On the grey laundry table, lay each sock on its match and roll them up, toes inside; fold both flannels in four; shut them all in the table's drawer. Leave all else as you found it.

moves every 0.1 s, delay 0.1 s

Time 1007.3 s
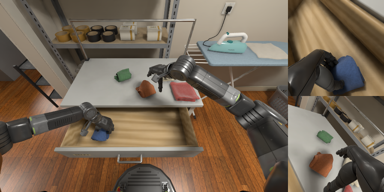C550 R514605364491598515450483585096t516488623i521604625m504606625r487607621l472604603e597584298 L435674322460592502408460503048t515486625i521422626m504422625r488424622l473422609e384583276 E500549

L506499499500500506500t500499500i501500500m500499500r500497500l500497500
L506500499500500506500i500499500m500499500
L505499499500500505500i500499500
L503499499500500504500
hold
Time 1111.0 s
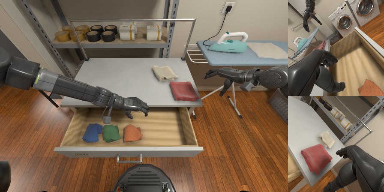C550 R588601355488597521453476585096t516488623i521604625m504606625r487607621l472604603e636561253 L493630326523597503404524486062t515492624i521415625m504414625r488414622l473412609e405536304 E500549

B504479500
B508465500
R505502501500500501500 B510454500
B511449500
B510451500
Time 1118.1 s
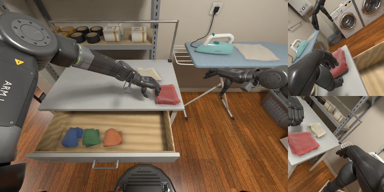C550 R588601355488597521453476585096t516488623i521604625m504606625r487607621l472604603e636561253 L511621355520598502403520489037t515479624i521428625m504428625r488426622l473425609e434529312 E500549

L515501525500500501500e519521505
L513502522e518520504
L510501518500499501500e516518504
L508503514500499501500e515515502
L505503508e511510501
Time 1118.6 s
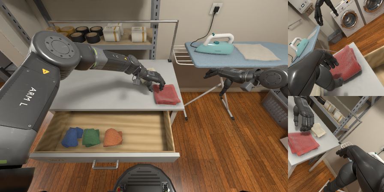C550 R588601354488597521453476585096t516488623i521604625m504606625r487607621l472604603e636561252 L518622366518598501402518488037t515479624i521428625m504428625r488426622l473425609e442538315 E500549

L502503504e505509501
L500508501e499513501
L499512500e497517501
L499517499e498520501
L499518499e499521501
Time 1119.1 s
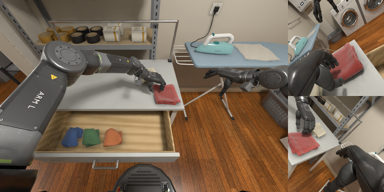C550 R588601354488597521453476585096t516488623i521604625m504606625r487607621l472604603e636561253 L519627368517598501402517488037t515479624i521428625m504428625r488426622l473425609e444544316 E500549

L499518499e499521500
L498515499e498520500
L499509499e500513500
Le500507500
hold
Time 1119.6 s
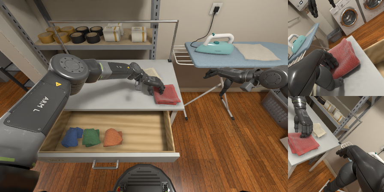C550 R588601354488597521453476585096t516488623i521604625m504606625r487607621l472604603e636561253 L519634368518598502402518488037t515479624i521428625m504427625r488426622l473425609e443553316 E500549

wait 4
Lm501499500
hold
hold
Lt500499500r500504500l500503500
Lt500494500i500503500m500501500r500506500l500505500
Lt501490499i500505500m500503500
Li500505499r500504500l500503500
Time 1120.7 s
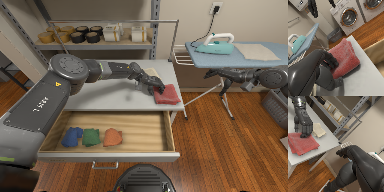C550 R588601354488597521453476585096t516488623i521604625m504606625r487607621l472604603e636561253 L519634368518598502402518488035t515478624i521428625m505427625r488429622l473428609e443553316 E500549

Lt500496499m500503500r500504500l500503500
Lt499500500i500503500r500504500l500504500
Lt499502501i500501500
Lt499503501
Li500501500r500502500l500501500
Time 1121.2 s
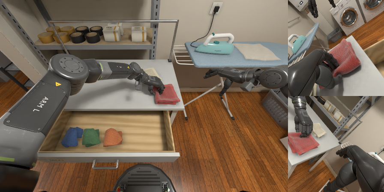C550 R588601354488597521453476585096t516488623i521604625m504606625r487607621l472604603e636561253 L519634368518598502402518488026t515472624i521432625m505431625r488435622l473434609e443553316 E500549

Ll500501500
Lt500501500
hold
Lt500501500
hold
L499500498500500501500
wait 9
L498501499t500499500m500501500
L498502499t501494499i500504499m500502500
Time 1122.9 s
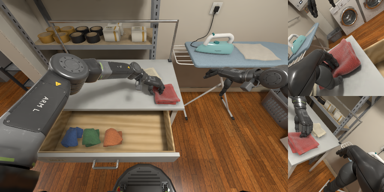C550 R588601354488597521453476585096t516488623i521604625m504606625r487607621l472604603e636561253 L519633368517599502402517488028t515475624i521432625m505431625r488435622l472435609e443553316 E500549

L499502499500500498500t501488497i500507498m500504499e497509499
L500501499500500497500t501485496i500509498m500505499r500502499l500501500e495512499
L500502500500500496500
L501502499501500496500t501491498i499507499m500503500r500502500l500502500
L502501499501500495500t501493498i499506499m500503500
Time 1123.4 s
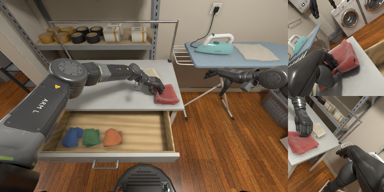C550 R588601355488597521453476585096t516488623i521604625m504606625r487607621l472604603e636561253 L520634369521598502403521488012t515464622i521437624m505435624r488437621l472435609e441557316 E500549

L502501499501500495500t501492498i500506499m500503500r500502500l500502500
L502502499500501493500i500507499m500504500r500502500l500502500
L502501499501500492500t501491497i500507498r500502500l500502500
L501501499501500492500m500504499r500502500l500502500
L501501498501500494500t501490497i500507498l500502500
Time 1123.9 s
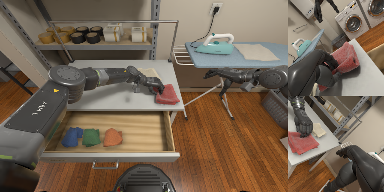C550 R588601355488597521453476585096t516488623i521604625m504606625r487607621l472604603e636561253 L521634369531595504406532488010t515463622i521439625m505438625r488441621l472439609e438562315 E500549

L500501499500500496500
L500501499500500498500
Li499508498m500504499r499502500l500501500
hold
Lt501490497
Li500508497m500504499
Li500509497l500501500
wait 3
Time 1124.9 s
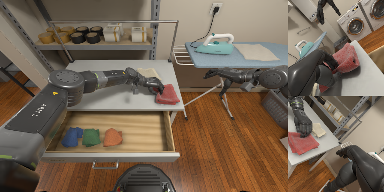C550 R588601355488597521453476585096t516488623i521604625m504606625r487607621l472604603e636561253 L522634369536593504407536489008t515462623i521439625m504439625r487442622l472442609e437565314 E500549

hold
Lt501489497
hold
Lr501502500
Lt501489496m500505498
Ll500501500
hold
L500501498
L500500498
L499497498
L497493499
L496489499
L495486499
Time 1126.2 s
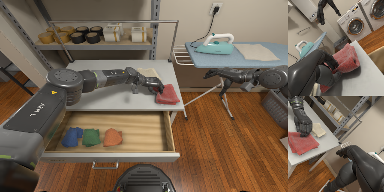C550 R588601355488597521453476585096t516488623i521604625m504606625r487607621l472604603e636561253 L521633369536593504407536489008t515462623i521439625m504439625r488443622l472443609e436564314 E500549

L495485499
L494484499
L493484499500501499500
L492483499500501498500
L492483498500502498500
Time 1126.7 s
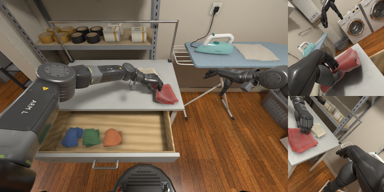C550 R588601355488597521453476585096t516488623i521604625m504606625r487607621l472604603e636561253 L519626369536593504408537489008t515462623i521439625m504439625r488444622l472443609e432559314 E500549

L492484497
L492485497500501498500
L492485497500501498500
L491487497
L492488497500501499500
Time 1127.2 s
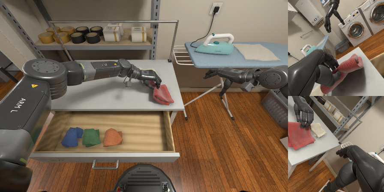C550 R588601355488597521453476585096t516488623i521604625m504606625r487607621l472604603e636561253 L515619368539592503408539491008t516462623i521439625m504439625r488444622l472443609e427556314 E500549

L493490497500501499500
L494491497
hold
hold
hold
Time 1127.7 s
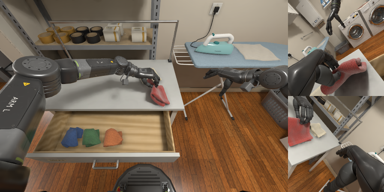C550 R588601355488597521453476585096t516488623i521604625m504606625r487607621l472604603e636561253 L513616367540592503409540492008t516462622i521439625m504439625r488444622l472443609e424553313 E500549

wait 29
L498492498
L496485497501501500500
L495479496501501501500
L495478494500502501500
L495477492
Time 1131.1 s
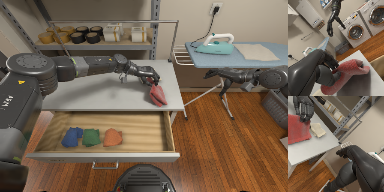C550 R588601354488597521453476585096t516488623i521604625m504606625r487607621l472604603e636561252 L512612366539592503408540493008t516462622i521439625m504439625r488444622l472443609e422550313 E500549

L495479490500502501500
L495483488500501502500
L497487486500502502500
L498492484
L498495481500502501500
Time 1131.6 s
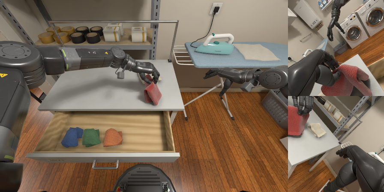C550 R588601355488597521453476585096t516488623i521604625m504606625r487607621l472604603e636561253 L511603362537593502407537495008t516462623i521439625m504439625r488444622l472443609e419542311 E500549

L498497476
L498497472500502501500
L497498468499502501500
L497498466500502501500
L497498466500502501500
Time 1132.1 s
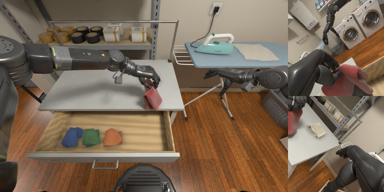C550 R588601355488597521453476585096t516488623i521604625m504606625r487607621l472604603e636561253 L510602350536593501407536498008t516462623i521439625m504439625r488444622l472443609e414537309 E500549

L498498466500502501500
L498500467
L499503467500501501500
L499507467
L499511467
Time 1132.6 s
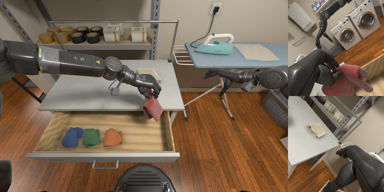C550 R588601355488597521453476585096t516488623i521604625m504606625r487607621l472604603e636561253 L510603335534594500406534500008t516462623i521439625m504440625r488444622l472443609e408532305 E500549

L499515468
L499519471
L500520478
L500520484
L500520490
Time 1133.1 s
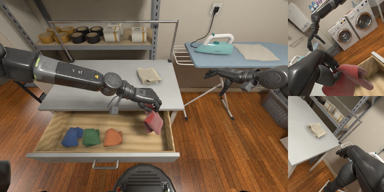C550 R588601355488597521453476585096t516488623i521604625m504606625r487607621l472604603e636561253 L510610321534594500406534500008t516462623i521439625m504440625r488444622l472443609e406534305 E500549

L500521494500500499500
L500522496i499509497
L500523497500500498500
L500523497
L500523498
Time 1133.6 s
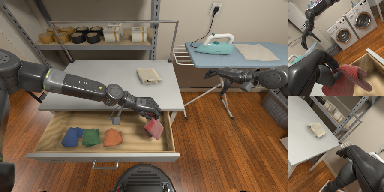C550 R588601355488597521453476585096t516488623i521604625m504606625r487607621l472604603e636561253 L511621318535594500406535500008t516462623i521439625m504440625r488444622l472443609e406544306 E500549

L500523498
L500523498500500499500
L500522498
L499521498
L499519499
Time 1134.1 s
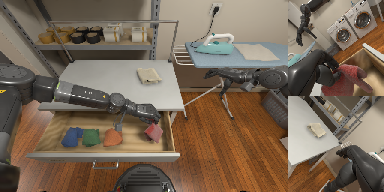C550 R588601355488597521453476585096t516488623i521604625m504606625r487607621l472604603e636561253 L511632317536593499407536500008t516462623i520439625m504440625r488444622l472443609e406556306 E500549

L499517499501500499500
L500510500
L499504499
hold
hold
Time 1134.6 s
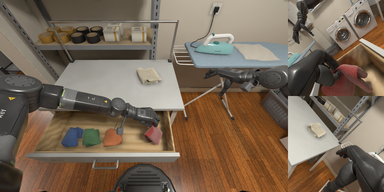C550 R588601355488597521453476585096t516488623i521604625m504606625r487607621l472604603e636561253 L511639317537593500407537500008t516462623i520439625m504440625r488444622l472443609e407563305 E500549

hold
hold
hold
hold
hold
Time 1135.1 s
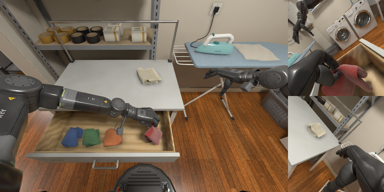C550 R588601355488597521453476585096t516488623i521604625m504606625r487607621l472604603e636561253 L511639317537593500407537500008t516462623i520439625m504440625r488444622l472443609e406563305 E500549

hold
hold
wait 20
L498502500500500498500
L495504500500500497500
L493507500499500495500
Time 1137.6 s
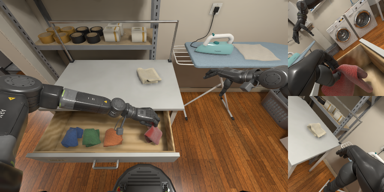C550 R588601355488597521453476585096t516488623i521604625m504606625r487607621l472604603e636561253 L511640317537593500407537500008t516462623i520439625m504440625r488444622l472443609e406564305 E500549

L491507499500500495500
L490509499500500495500
L488508500500500496500
L487509500500500496500
L485509500500500496500
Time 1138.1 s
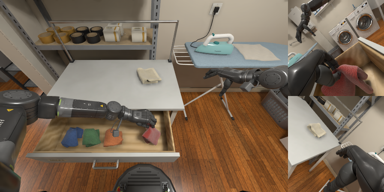C550 R588601355488597521453476585096t516488623i521604625m504606625r487607621l472604603e636561253 L508644317544590500410544500007t516462622i520439625m504440625r488444622l472443609e401573299 E500549

L484510500500500497500
L484510500500500498500
L485510500
L484511500i500510497
L484511501
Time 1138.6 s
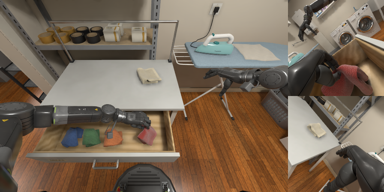C550 R588601355488597521453476585096t516488623i521604625m504606625r487607621l472604603e636561253 L501649317548588500412548500007t516461622i520439625m504440625r488444622l472443609e396580292 E500549

L483512500500500501500
L483512501
L483512500500500502500m500505499
L484512500500500502500
L484512500500500504500t501489496r500501500
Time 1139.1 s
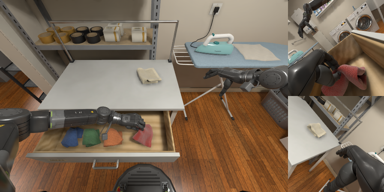C550 R588601355488597521453476585096t516488623i521604625m504606625r487607621l472604603e636561253 L493655318546589500411546500007t516462622i521439625m504440625r488444622l472443609e393582288 E500549

L484513500500500504500
L484513501500500504500t501488496
L485513500500500504500l500501500
L486512500501500504500i500510497
L487512501501500505500
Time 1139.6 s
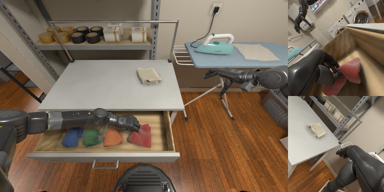C550 R588601355488597521453476585096t516488623i521604625m504606625r487607621l472604603e636561253 L486661318541591499409541500007t516462623i521439625m504440625r488445622l472443609e392582287 E500549

L487512501500500505500r500501500
L488512500500500505500
L489512500500500505500
L490511500500500505500
L490510500500500504500m500504498
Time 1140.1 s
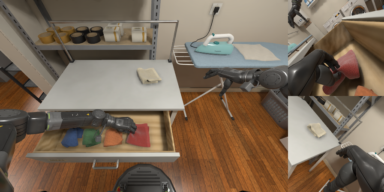C550 R588601355488597521453476585096t516488623i521604625m504606625r487607621l472604603e636561253 L480668318533594500406533500007t516463623i521440625m504441625r488445622l472444609e392581287 E500549

L491510500500500504500
L491510500500500504500
L493508500500500504500
L494507500500500503500
L496504499
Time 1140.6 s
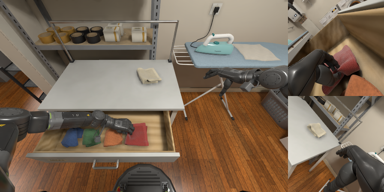C550 R588601355488597521453476585096t516488623i521604625m504606625r487607621l472604603e636561253 L476673318527596500404527500007t516463623i521440625m504441625r488446622l472444609e393581289 E500549

Lm500504499
hold
Lt501486495
Li499510497
hold
Lr500501500
Lm501505498l500501500
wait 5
R495499503t499510501i500495500m500494500r500494500l500496502 L499499500500500502500t501488496i500508497m500502498r499499500l500498501
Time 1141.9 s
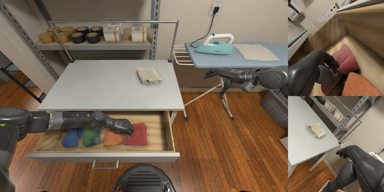C550 R588601355488597521453476585096t516488623i521604625m504606625r487607621l472604603e636561253 L475674318526597500403526500007t516463623i521441625m504442625r488446622l472445609e393581289 E500549

R490499507500501500500t499515501i500489500m500489500r500488500l500491504 L498499500500500503500t500500499i500499499m500495500r499491500l499491501
R485499510t500514501i500490500m500488500r500488500l500490505 L498499500500500504500t499513501i500489500m500487500r500484500l500483500
R483500511500501500500t500512500i500493499m500488500r500488500l500490503 L497499499500500504500t499517501i500486500m500486500r500482500l500486500
R482500512500501500500t500512500i500492499m500488500r500488500l500488501 L497498500500500504500t499516501i500487500m500489500l501491500
R481500513501502500500t500512500i500489500m500488500r500488500l500488501 L496499500501500504500t500508500m500495500l501494499
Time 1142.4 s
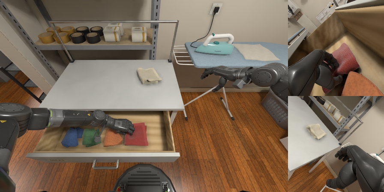C550 R583601359488597521454476586069t515507625i521591626m504590625r487590622l473588609e634564257 L474674318520598500402520500033t515476624i521429625m504428625r487429622l472428610e394578291 E500549

R480500514501502500500t500510500i500489500m500488500r500488500l499495500 L496499500500500504500i500498500
R479501514t500503500i500489500m500490500r500495500l499495500 L496499499500500504500i500501500
R478500515500501500500t500502500i500495500m500495500r500495500l500497500 L496499499500500504500
R477501516500502500500t500500499i500499500m499500500r500496500 L496499499500500504500
R476502516t500508499i500497500m500498500r500497500 L498499500500500503500t500499500
